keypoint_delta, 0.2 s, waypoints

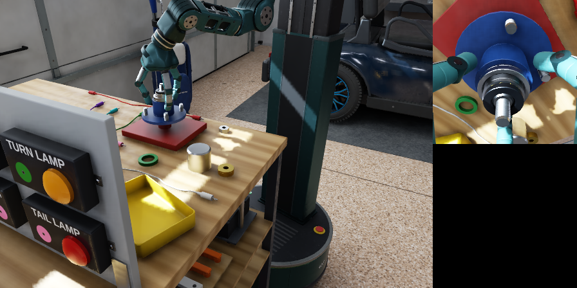R -150 365 911, 0 100 0, 99 0 -11, 67, tips 0 -41 153, 36 21 152, -36 21 152. Base. Camera 1308, 0 49 87, 100 0 0

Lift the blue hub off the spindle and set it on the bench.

R500501500511499498486500501t500508498i491494498m509494497 B500500500
